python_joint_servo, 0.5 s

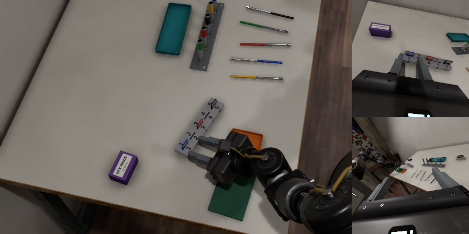R joints 62 42 -40 122 -44 13 -84, 475 -52 272, 8 99 -12, 98 -10 -18, 110. L joints 35 110 -94 127 35 -31 -91, 378 634 53, 84 30 -45, 34 -94 2, 36. Torso joints 626. Camera -45 922 1088, 44 -25 -86, -59 -80 -7
right.servo_j([1.077, 0.729, -0.695, 2.130, -0.768, 0.231, -1.469])
right.gripper.move(0.110)
left.servo_j([0.611, 1.920, -1.636, 2.213, 0.604, -0.538, -1.586])
left.gripper.move(0.036)
torso.move(0.626)

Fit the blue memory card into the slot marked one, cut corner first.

right.servo_j([1.078, 0.728, -0.695, 2.130, -0.769, 0.230, -1.468])
left.servo_j([0.598, 2.084, -1.642, 2.343, 0.612, -0.499, -1.579])
